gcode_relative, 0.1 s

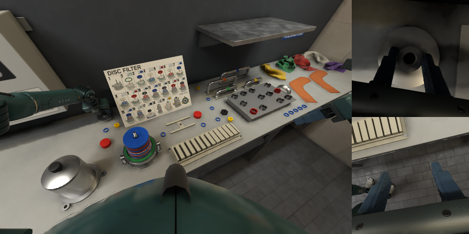R 378 -400 273, 39 17 -91, 42 -91 1, 60. L 637 412 33, 38 10 -92, 26 -97 0, 36. Base. Head 0 47. Camera 110 0 561, 68 0 -73, 0 -100 0

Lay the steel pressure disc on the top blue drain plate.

T2 G91 G1 X-6.5 Y-2.6 Z18.2 A0.0 B0.0 C0.0 S0.0
